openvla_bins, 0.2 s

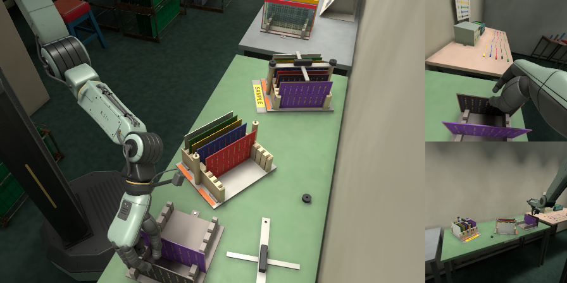R -145 274 742, 29 81 50, -58 57 -58, 3, tips 19 40 149, 21 72 150, 8 52 90, -13 48 79. Base. Camera 901, -1 -68 -73

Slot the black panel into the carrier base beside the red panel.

128 134 134 128 128 128 6 128 129 128 128 128 128 128 128 128 128 128 128 128 128 128
